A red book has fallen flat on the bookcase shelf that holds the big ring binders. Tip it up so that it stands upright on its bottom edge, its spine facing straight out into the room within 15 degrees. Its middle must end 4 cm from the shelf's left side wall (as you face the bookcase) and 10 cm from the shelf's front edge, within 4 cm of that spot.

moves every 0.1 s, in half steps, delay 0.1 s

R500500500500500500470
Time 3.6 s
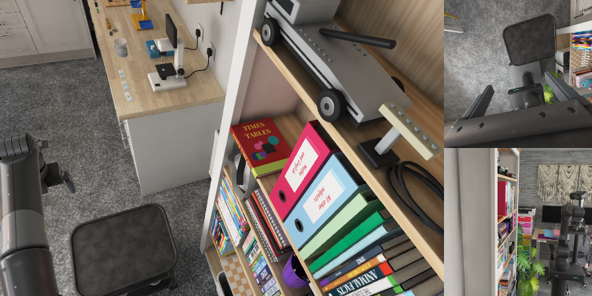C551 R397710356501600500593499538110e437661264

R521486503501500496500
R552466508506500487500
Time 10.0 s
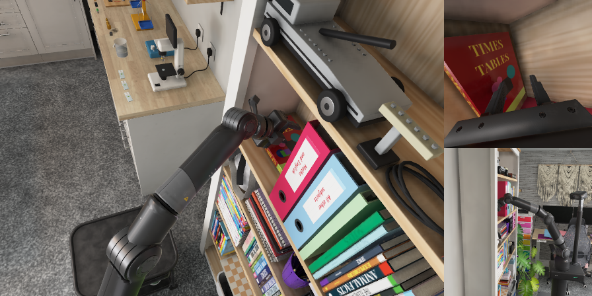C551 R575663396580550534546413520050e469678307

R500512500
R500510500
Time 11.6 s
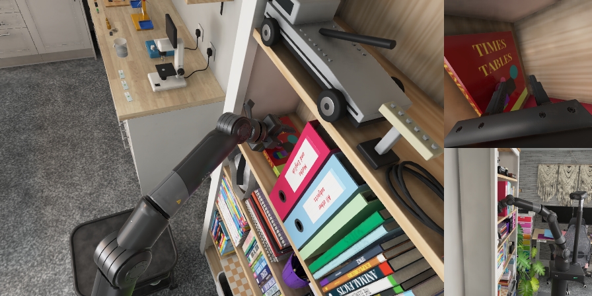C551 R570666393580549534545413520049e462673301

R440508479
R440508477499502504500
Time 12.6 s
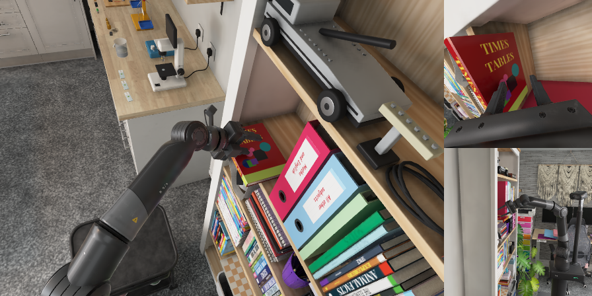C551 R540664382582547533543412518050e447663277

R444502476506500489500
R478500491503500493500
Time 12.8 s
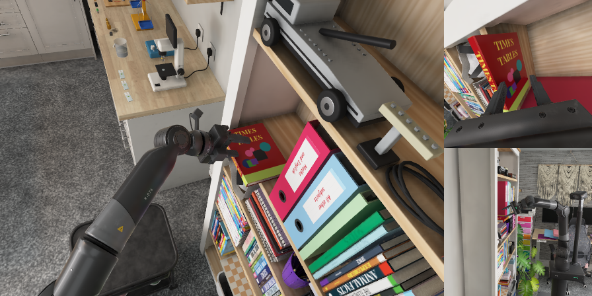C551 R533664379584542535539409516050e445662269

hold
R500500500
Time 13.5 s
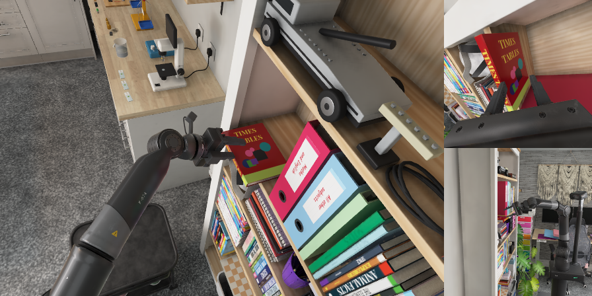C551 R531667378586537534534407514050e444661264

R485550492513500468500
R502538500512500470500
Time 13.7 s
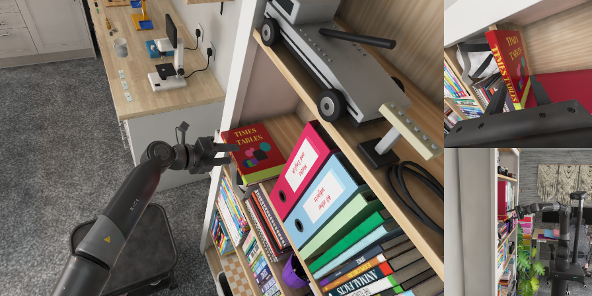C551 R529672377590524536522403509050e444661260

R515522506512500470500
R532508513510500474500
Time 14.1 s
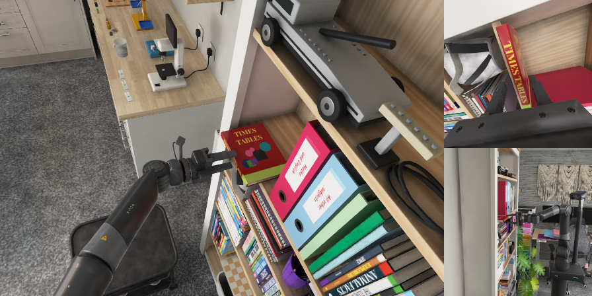C551 R532676378593505538505400502050e444661262

R534498513501500496460
R517498508
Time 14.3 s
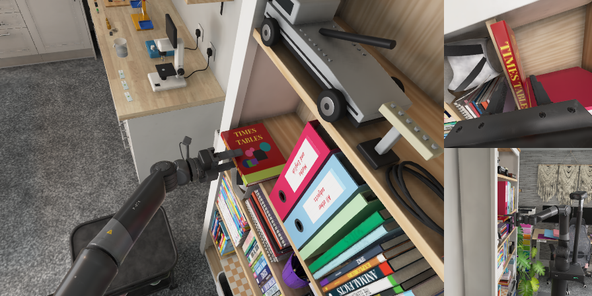C551 R537676380593501538501400500049e445661266

R507498503500500500460
R500500500
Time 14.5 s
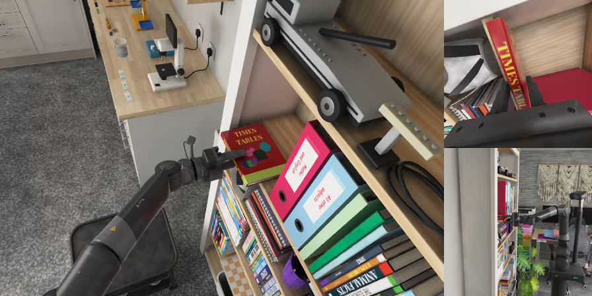C551 R539676381593501538501400500027e445661267

hold
hold
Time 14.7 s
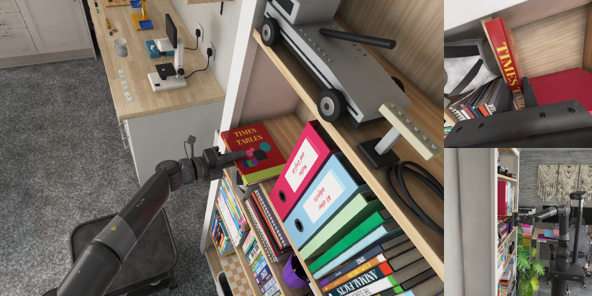C551 R539675381593500538500400500020e445661267

hold
hold
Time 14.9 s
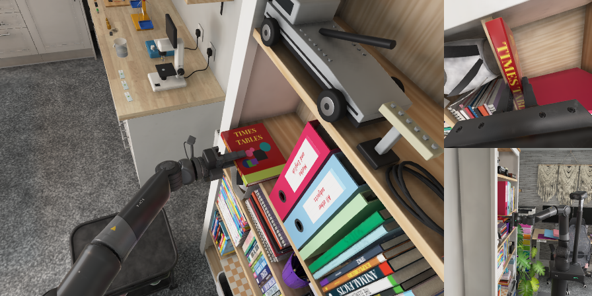C551 R539675381593500538500400500020e445661267

R500490500505500505500
R500476500513500508500
R498462502528500512500
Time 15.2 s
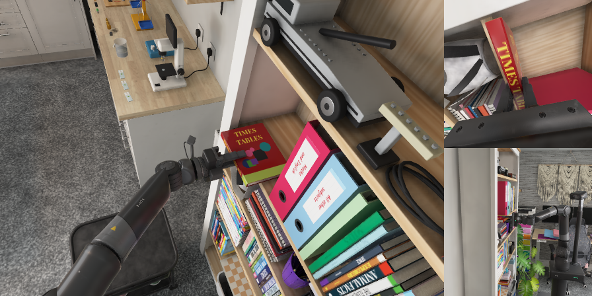C551 R539675381593501538502400499020e445661267

R499452504541500514500
R505448509547500515500
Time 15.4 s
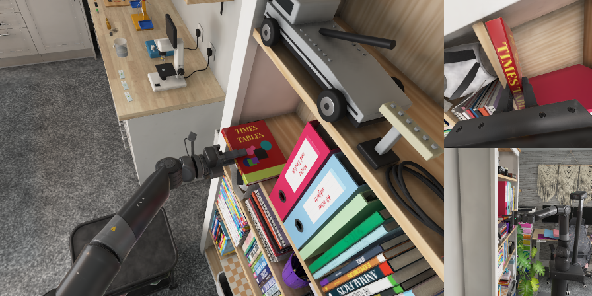C551 R539672381593502538505401491020e445661267

R515448516549500515500
R517454522549500515500
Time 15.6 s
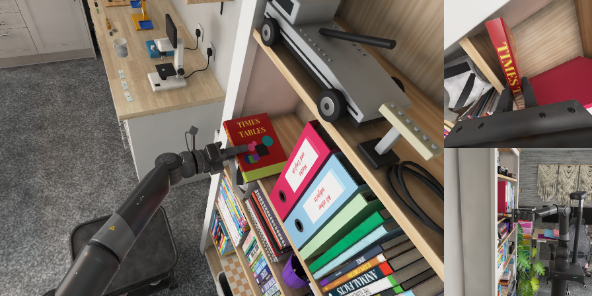C551 R540666382592501538513405471020e445662269

R518456524547500517500
R516458524547500517500
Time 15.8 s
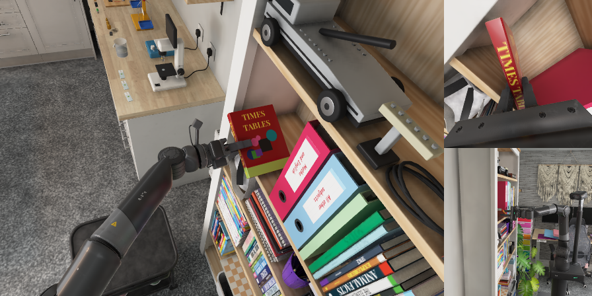C551 R541662385592500538519412455020e445662272

R514462528547500517500
R513468530547498515500
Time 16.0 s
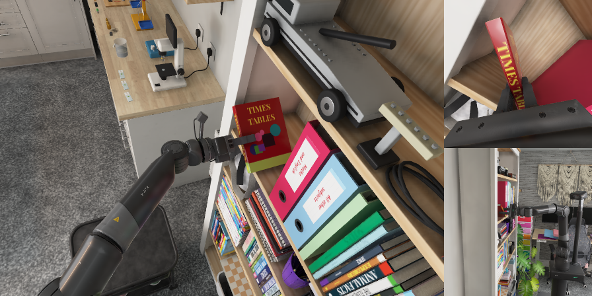C551 R543658387592501538525423442020e446662275

R513472532547500515500
R513476532547500517500
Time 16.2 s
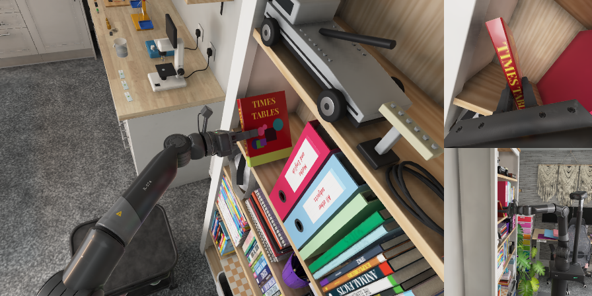C551 R544655390592501539529432433020e446663277

R512480537547500517500
R512484537547500515500
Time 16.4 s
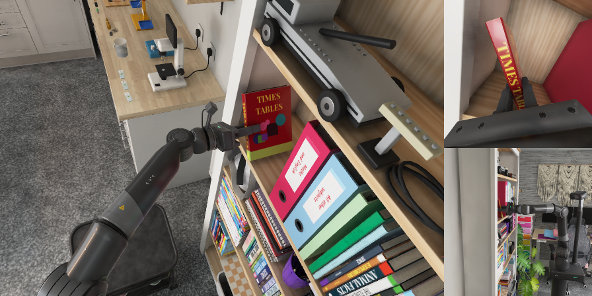C551 R545653393592500538532446422020e446664281

R510488541547500515500
R510492541547498517500
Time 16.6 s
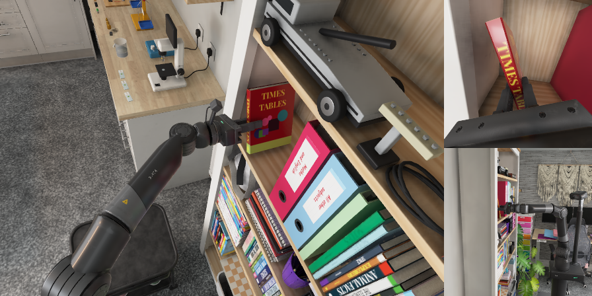C551 R547652398592500538536466413020e448666288

R508498539547498515500
R507500531538500513500
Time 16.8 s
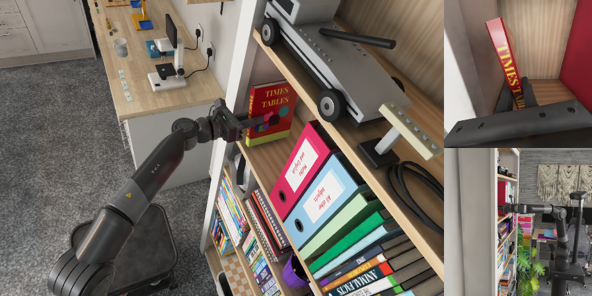C551 R548651402592500539538483409020e448667292

R506500523526500508500
R503498510513500504500
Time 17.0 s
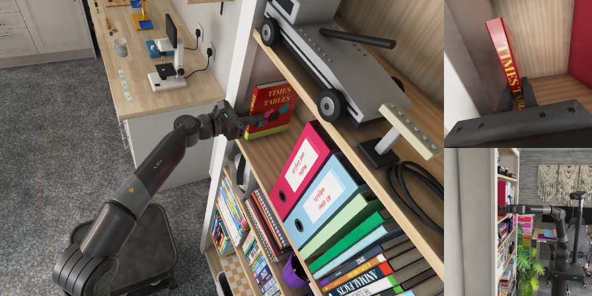C551 R549652406592499538538497408020e449668295

R500498502506500499500
hold
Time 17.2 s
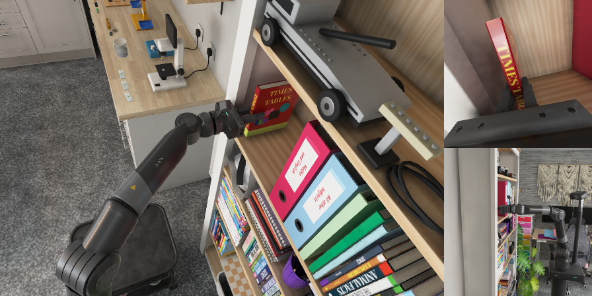C551 R549652406592499539539500408020e449668295

R500496500
R500496500
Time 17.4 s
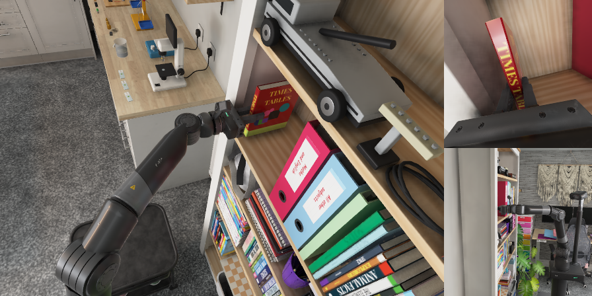C551 R549652406592499539539501408020e449668295

R500502500
R500506500
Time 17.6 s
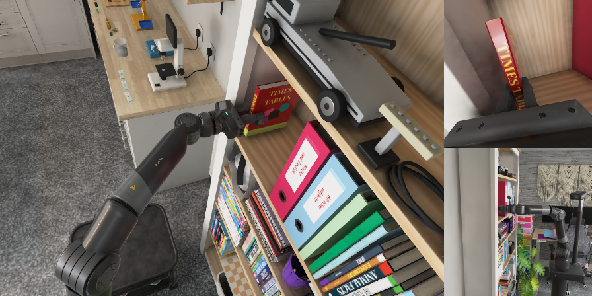C551 R549652406592499539539500408020e449668295

R500508500
R500510500
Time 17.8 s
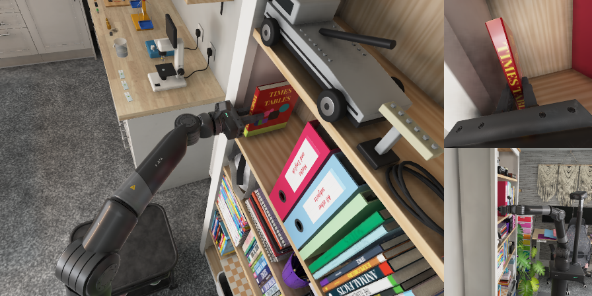C551 R549653406592498539539500408020e449668295

R500510500
R500498500
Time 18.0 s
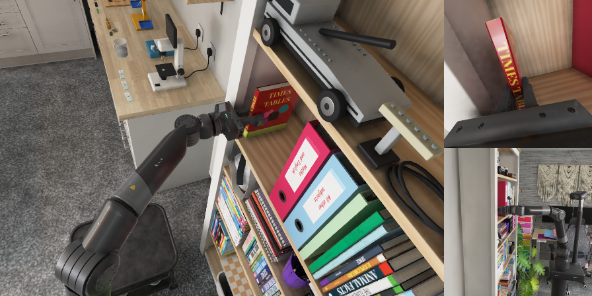C551 R549654406592498539539501408020e449668295

hold
hold
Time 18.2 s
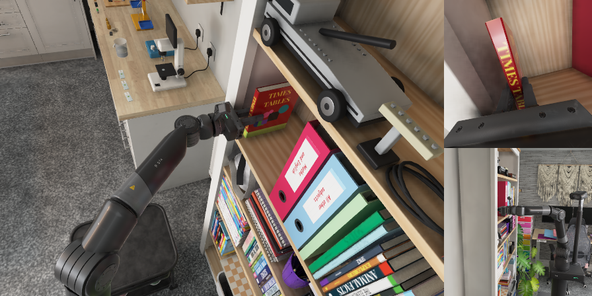C551 R549654406592499539539500408020e449668295

hold
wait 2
R500500500500500500514
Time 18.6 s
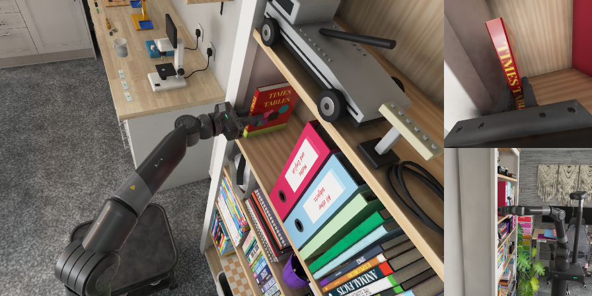C551 R549654406592498539539500408020e449668295

hold
hold
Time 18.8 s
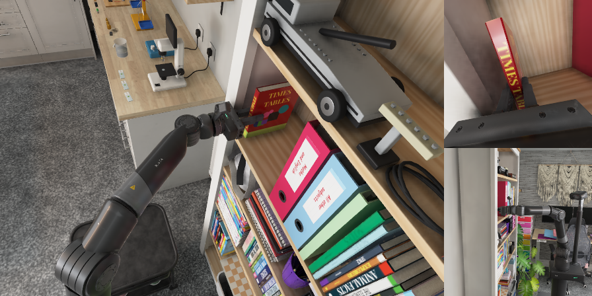C551 R549654406592499539539500408022e449668295

hold
hold
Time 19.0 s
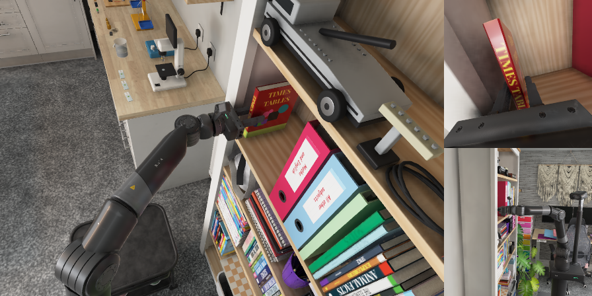C551 R549654406592499539539500408034e449668295

R485500492
R463500483
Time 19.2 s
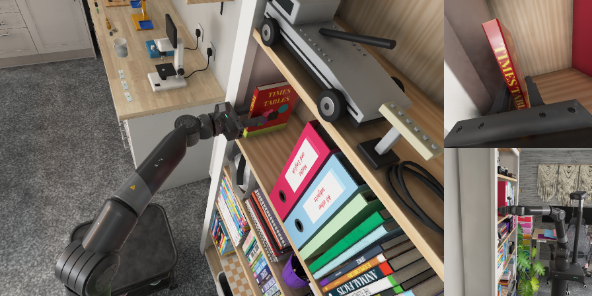C551 R548654406592499539539500408034e448668295

R433498472
R412500465
